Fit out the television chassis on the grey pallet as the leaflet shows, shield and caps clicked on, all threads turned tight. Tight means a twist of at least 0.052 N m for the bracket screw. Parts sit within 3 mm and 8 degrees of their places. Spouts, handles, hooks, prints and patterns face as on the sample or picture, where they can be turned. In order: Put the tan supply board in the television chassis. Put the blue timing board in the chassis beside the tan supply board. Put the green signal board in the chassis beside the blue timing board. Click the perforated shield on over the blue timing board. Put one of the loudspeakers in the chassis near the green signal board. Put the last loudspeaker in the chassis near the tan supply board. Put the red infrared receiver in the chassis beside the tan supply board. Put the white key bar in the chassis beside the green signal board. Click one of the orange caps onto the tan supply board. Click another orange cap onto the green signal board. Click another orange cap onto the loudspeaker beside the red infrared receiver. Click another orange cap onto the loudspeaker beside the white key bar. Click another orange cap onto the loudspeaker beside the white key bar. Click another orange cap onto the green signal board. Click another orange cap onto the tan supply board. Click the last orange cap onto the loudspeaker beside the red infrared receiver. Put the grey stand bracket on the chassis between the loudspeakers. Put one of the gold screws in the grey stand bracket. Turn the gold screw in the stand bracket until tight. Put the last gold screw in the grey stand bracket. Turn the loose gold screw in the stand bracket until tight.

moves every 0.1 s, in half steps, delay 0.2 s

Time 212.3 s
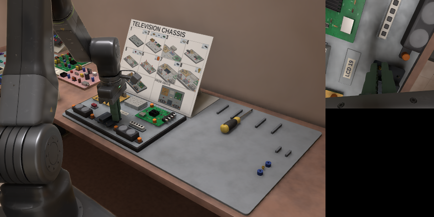C530 R450657502500600500460500408006e428520457

R501504498500560500500
R501504498500522500500
hold
hold
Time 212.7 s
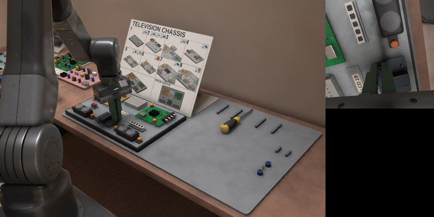C530 R450657502500600500418500442006e428520457

R501500498500500500500
hold
hold
hold
R501498498
hold
hold
hold
R501498498500500500510
R501498498500500500506
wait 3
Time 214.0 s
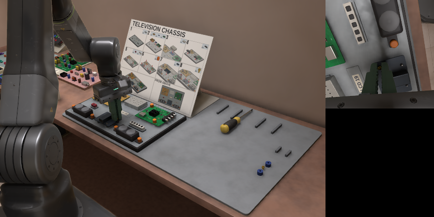C530 R450657502499600500418500443006e428520457

hold
hold
R499490497500474500500
R499474497501430498500
R501474498500404500500
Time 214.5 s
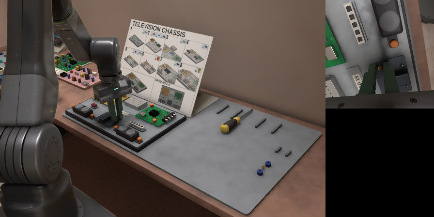C530 R450657502500600500418500443012e428520457

R501486498500398500500
R501496498500396500500
R499500497500396500500
R501500498500396500500
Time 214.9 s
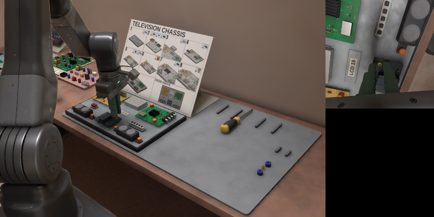C530 R450653502500600500468500405012e428518454

R501498498500396500500
R501498498499396502500
R501498498499396502500
R501500498500396500500
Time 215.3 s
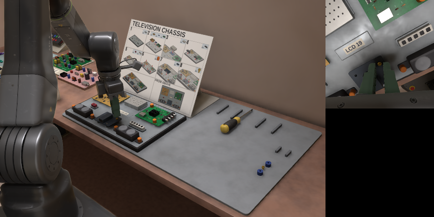C530 R450653501500600500546500411012e428518454

R499500497500396500500
R499498497500396500500
R501498498502396501500
R501498498500396500500
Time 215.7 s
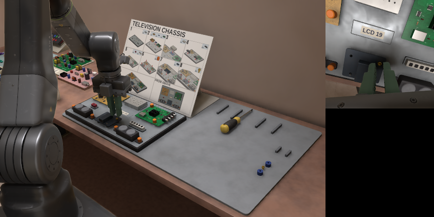C530 R450653501500600499596500471012e428518454

R501498498500396500500
R500506500500422500500
R501516498500466500500
R501518498
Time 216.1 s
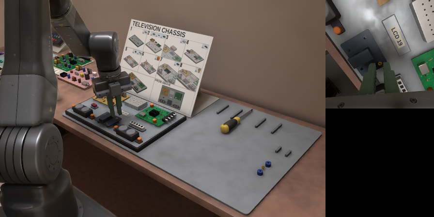C530 R450653501500600500588500548012e428518454

R501514498
R501508498
R499504497
R499500497
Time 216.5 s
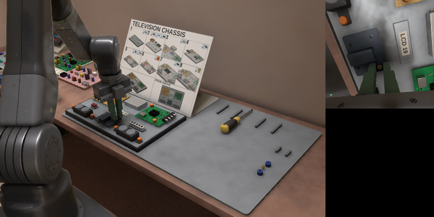C530 R450657501500600499579500561012e428520457

hold
R501498498500500500488
hold
hold
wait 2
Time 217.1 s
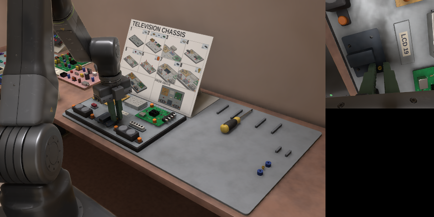C530 R450657501500600499580500561012e428520457

hold
hold
R501500498502528501500
R501502498502570501500
R501504498500596500500
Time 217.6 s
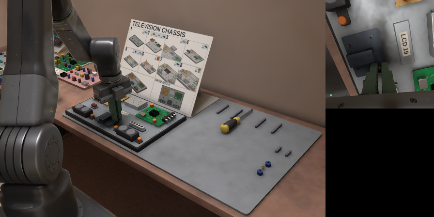C530 R450657501500600499580500561006e428520457

R501504498500604500500
R501504498500606500500
R501504498500606500500
R501504498500606500500
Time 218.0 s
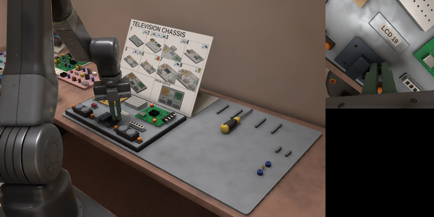C530 R450657502500600500600500502006e428520457

R501504498500606500500
R501504498500606500500
R501504498500604500500
R501504498500578500500
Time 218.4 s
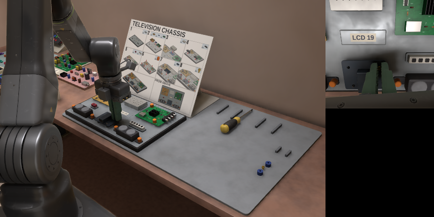C530 R450657501500600500571500430005e428520457

R501504498500536500500
R501504498500510500500
hold
hold
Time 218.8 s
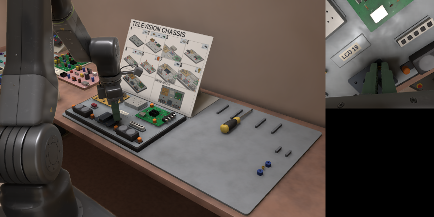C530 R450657501500600500526500403006e428520457

R501504498500528500500
R501504498500570500500
R501504498500594500500
R501504498500602500500
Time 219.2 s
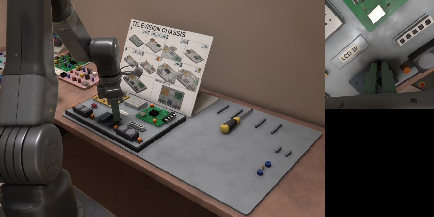C530 R450657501500600500522500402006e428520457

R501504498500604500500
R501504496500602500500
R501504496500576500500
R501504496500536500500
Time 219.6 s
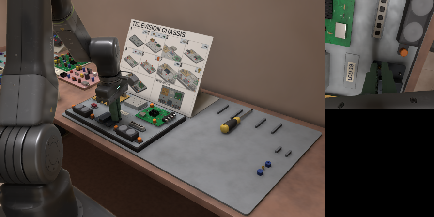C530 R450657502500600500446500416006e428520457

hold
hold
R501498498
hold
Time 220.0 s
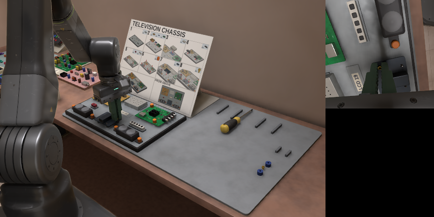C530 R450657502500600500421500439005e428520457

hold
hold
R501498498500500500510
R501498498500500500506
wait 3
R501486498
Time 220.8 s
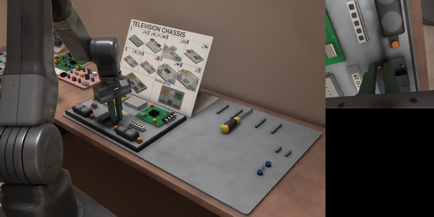C530 R450657502500600500421500439015e428520457

R504470495
R523462482500494500500
R546462468500486500508
R575474450500472500500
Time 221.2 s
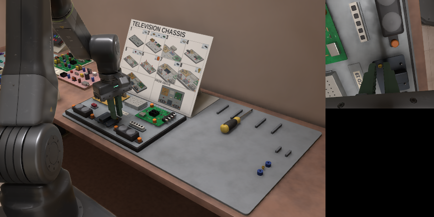C530 R450654501500600500421500439011e428518454

R596490436500458500500
R606500431500448500500
R609504430500444500500
R611504428501444498500
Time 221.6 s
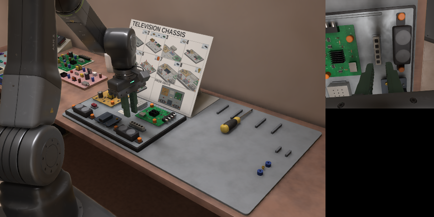C530 R463649493500600500432500427019e436515447

R611504428501444498500
R609504428499444497500
R609506428499444497500
R610506430498442499500
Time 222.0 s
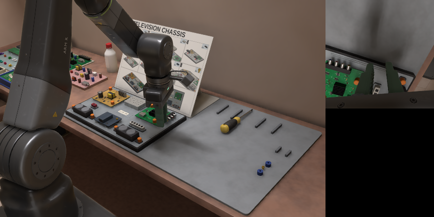C530 R487649478499600501467500406019e449515441

R610504430500442500500
R609506428501444498500
R611504428499444497500
R610504430499444497500
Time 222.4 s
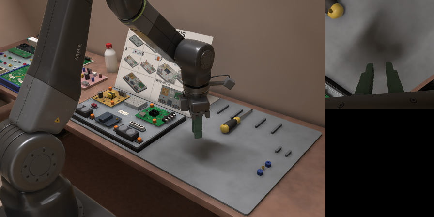C530 R514651460499600500516501401019e464518436

R608506432499444497500
R596508436498450499500
R580508446500460500500
R555512465501476498500
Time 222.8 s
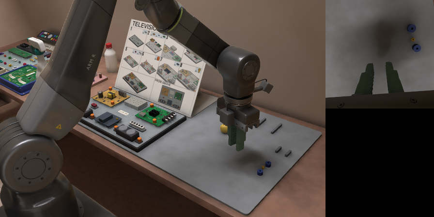C530 R538652445500600500555500417019e479524429

R529518482499490497500
R511512493
hold
hold
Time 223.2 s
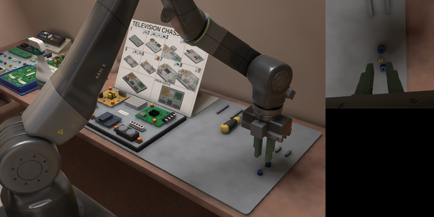C530 R551655436499600500571500429019e488530426

hold
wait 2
R496498501
R495498503
hold
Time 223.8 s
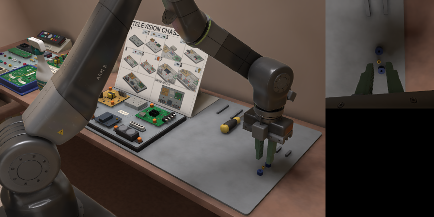C530 R552656436500600500571500429019e488530426

hold
hold
R498514499
R498530499
R498530499
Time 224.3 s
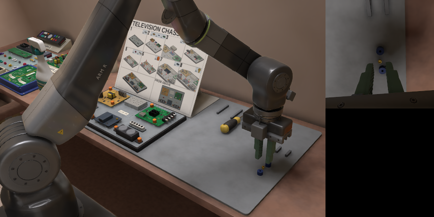C530 R551656437500600500571500429019e488530426

R498522499
R498510499
R498502499
R498498499500500500480
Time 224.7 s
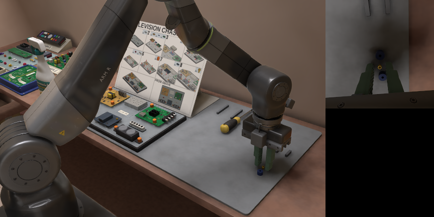C530 R551662436500600500571500429019e491533427

hold
hold
hold
hold
hold
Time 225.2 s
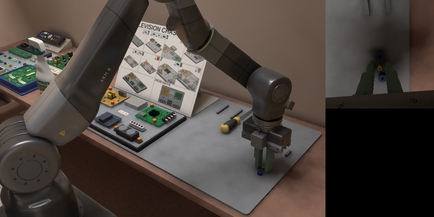C530 R551662436500600500571500429008e491534427

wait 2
R497480501
R495462503
R474456515500494500500
R450460532500486500500
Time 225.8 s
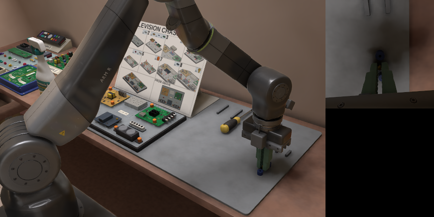C530 R551661436500600500571500429006e491533427

R422468553500472500500
R402482565500458500500
R394492569500450500500
R391496570502446501500
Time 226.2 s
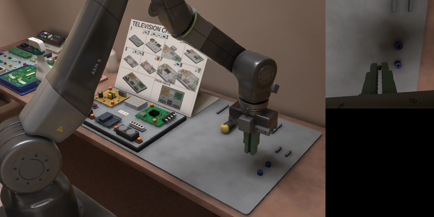C530 R544653442500600500576500435006e481525429

R391496570502446501500
R391496570500446500500
R391496570499446502500
R391496570501448503500
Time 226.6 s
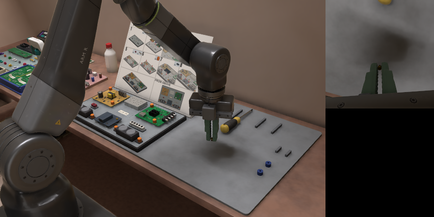C530 R518651459500600500596500474006e466519436

R393496571502448501500
R391496570502446501500
R391496570501446503500
R391496570499446502500
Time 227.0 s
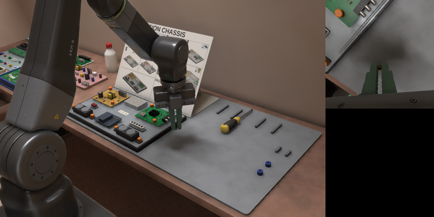C530 R494651475500600500599500514006e452516442

R393498573500446500500
R393498573502446501500
R393496571501446503500
R396496570501448503500
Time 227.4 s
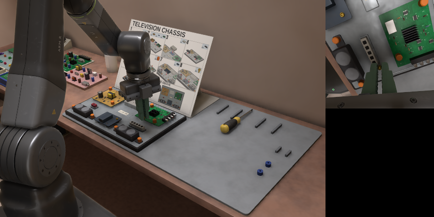C530 R470650491501600499585500553006e438516448

R407500563502456501500
R423504551500464500500
R449510534499478502500
R473514519
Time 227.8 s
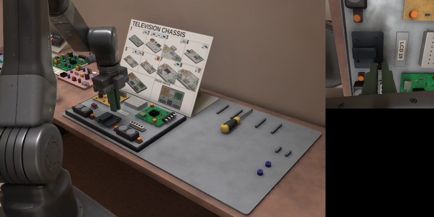C530 R450650504500600500561500579006e426518454

R491510508
R498502499502500501500
hold
hold
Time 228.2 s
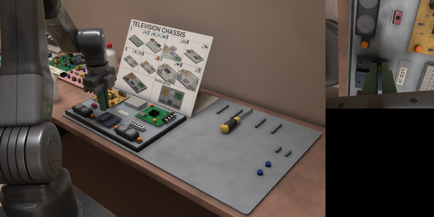C530 R440653511500600499550501587006e422520458

hold
hold
R503498497
hold
R503498497
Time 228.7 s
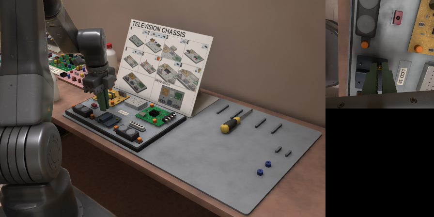C530 R440653511500600500550500587006e422520458

hold
hold
hold
R500502500
R500506500
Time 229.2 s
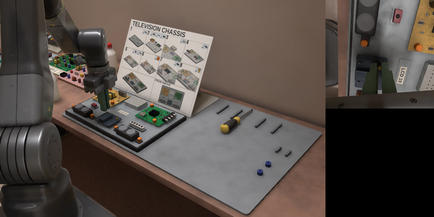C530 R440653510500600500550500587006e422520457

R501510498
R503510499
R503510499
R501508498
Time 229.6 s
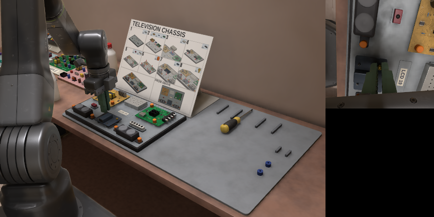C530 R440654511500600500550500587006e422521459

R499508497
R501508498
hold
R501498498500500500500
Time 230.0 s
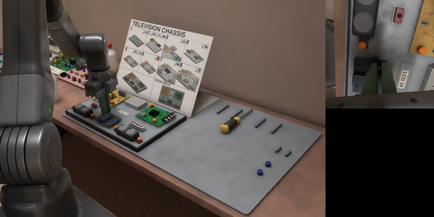C530 R440657511500600499550501587006e423522460

hold
hold
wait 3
R501500498503550499500
R501500498503600499500
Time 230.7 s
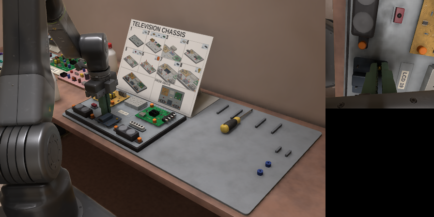C530 R440657511500600499550501587006e423522461

R501500498500614500500
R501500498500616500500
R501500498500618500500
R501500498500616500500
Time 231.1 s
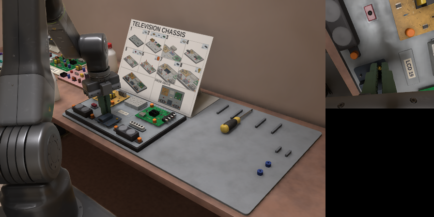C530 R440657511500600500584500554006e423522460

R501500498500616500500
R501500498500616500500
R501500498502618501500
R501500498500618500500
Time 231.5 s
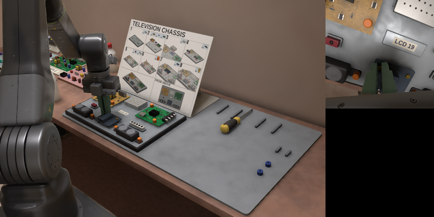C530 R440657511500600499591500459006e423522461

R501500498500618500500
R501500498501618498500
R501500498501616498500
R501500498500616500500
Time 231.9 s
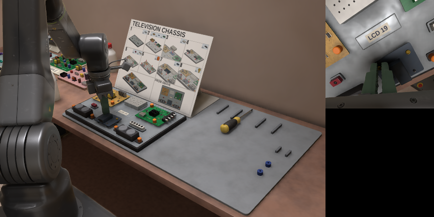C530 R440657511500600500524500403006e423522461

R501500498500618500500
R501500498500618500500
R501500498500616500500
R501500498501608498510
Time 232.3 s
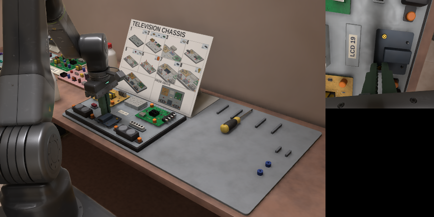C530 R440657511500600500449500414006e423522461

R501500498501568498505
hold
hold
R501498498500500500500
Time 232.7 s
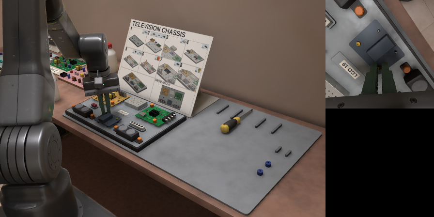C530 R440657511500600500402500481012e423523461

hold
R501496498500492500500
R501482498502452501500
R500470500502408501500
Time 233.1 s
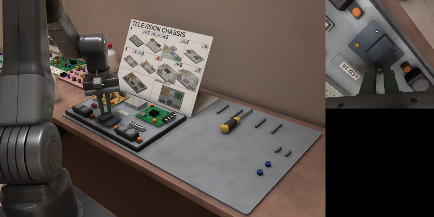C530 R440657511500600500401500483011e422523461

R501478498500390500500
R501492498500386500500
R501498498500386500500
R501498498500386500500
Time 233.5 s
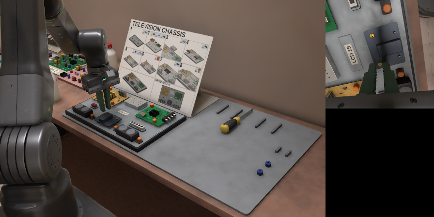C530 R440653511500600500427500432011e422520458

R499500497500386500500
R501500498500386500500
R501498496500386500500
R501498496500386500500
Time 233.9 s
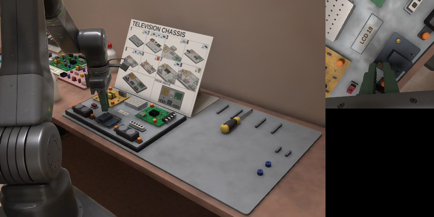C530 R440653511500600500505500400011e422520458

R501498498500386500500
R501498498500386500500
R501498498500386500500
R501500498500386500500
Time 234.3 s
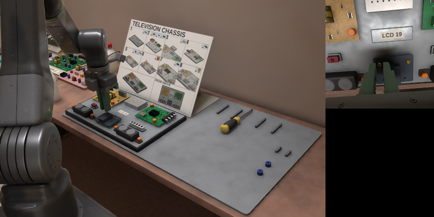C530 R440653511500600500580500440011e423520458

R501508498500386500500
R499514497500386500500
R499516497500386500500
R501512498500394500500
